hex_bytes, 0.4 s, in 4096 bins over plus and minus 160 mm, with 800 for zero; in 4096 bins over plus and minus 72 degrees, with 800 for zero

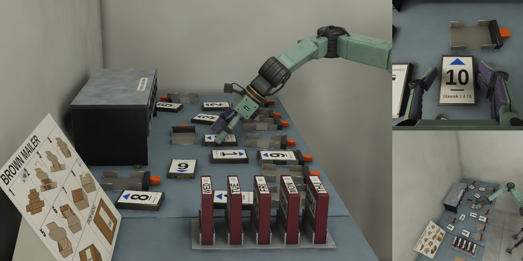R 67 521 1516, -64 77 0, 0 0 100, 81. Base. Camera 549, 0 32 95, 100 0 0

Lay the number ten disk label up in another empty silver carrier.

8008008007F780180B7F5800800800
